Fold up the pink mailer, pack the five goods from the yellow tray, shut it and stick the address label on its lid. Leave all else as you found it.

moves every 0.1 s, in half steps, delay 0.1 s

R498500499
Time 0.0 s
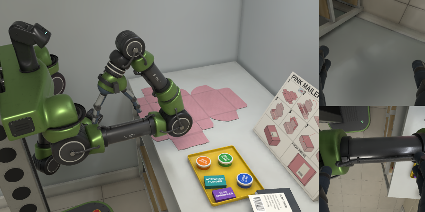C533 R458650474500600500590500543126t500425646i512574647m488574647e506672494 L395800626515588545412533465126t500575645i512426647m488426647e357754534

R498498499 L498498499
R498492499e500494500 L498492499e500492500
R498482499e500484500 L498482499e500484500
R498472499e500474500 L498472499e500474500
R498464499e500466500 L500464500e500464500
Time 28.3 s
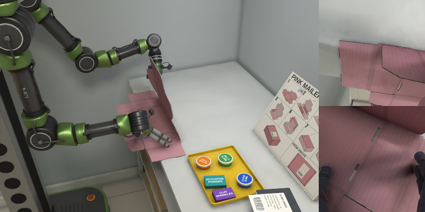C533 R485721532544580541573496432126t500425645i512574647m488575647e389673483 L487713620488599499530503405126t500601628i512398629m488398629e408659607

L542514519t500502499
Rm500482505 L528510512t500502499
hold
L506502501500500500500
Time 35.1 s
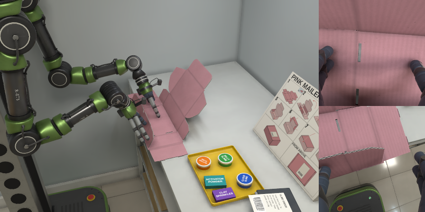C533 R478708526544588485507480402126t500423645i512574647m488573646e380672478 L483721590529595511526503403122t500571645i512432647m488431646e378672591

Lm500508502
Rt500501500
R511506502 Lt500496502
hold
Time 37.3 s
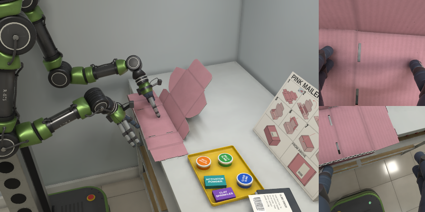C533 R464706517559580489503484401126t500427646i512574647m488573646e357665465 L483721590529595510526503403121t500570645i512432647m488431646e378672591

hold
hold
Lt500492502
Lm500515504
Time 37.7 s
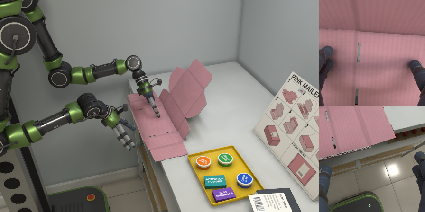C533 R462707516561578489503484401126t500425646i512574647m488573646e353663462 L484721590529595511526503403121t500570645i512432647m488430646e378672591

hold
Lm500516504
Lt500491503
R501502503
R501504506 Lm500517504
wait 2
Lm500518504
hold
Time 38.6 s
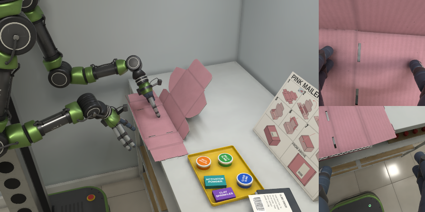C533 R462708516561578489503484401126t500425646i512574647m488573646e354663462 L483721590529595511526503403121t500570645i512432647m488431646e378672591

Lt500490503
Lm500518504
R507504493501500503500 Lm500519504
R519512469502496513500
R534520446502494523500 Lt500489503
R541524429503490530500
R549524429504490531500 Lm500520504
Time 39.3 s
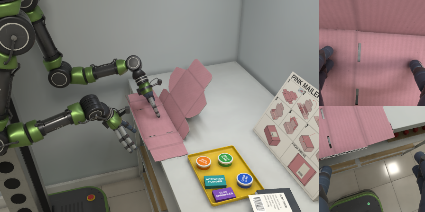C533 R464710511556583491505485401126t500425646i512574647m488573646e354665472 L483721590529595511526503403121t500570645i512432647m488431646e378672591

R558518440505490529500
R569514460508490526500
R577504489507492519500 Lt500488503
R581498517505492515500 Lm500521504
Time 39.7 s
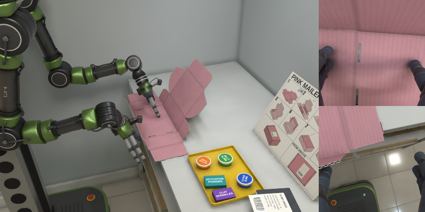C533 R473713503543590497513490401126t500425646i512574647m488573646e368670481 L483721590529595511526503403121t500570645i512432647m488431646e378672591

R578492541502490513500
R570492562495488516500
R556492577487486520500 Lt500488503
R543496587483484524500 Lm500522504
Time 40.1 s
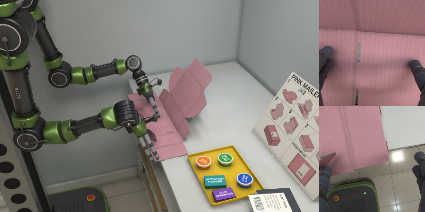C533 R484712508536593499519492402126t500425646i512574647m488573646e386673482 L483721590529595511526503403121t500570645i512432647m488430646e378672591

R522500594480480528500
R506506593481478531500t500499499 Lm500523504
R486512588484476530500
R473516575486476527500t500498499 Lt500487504
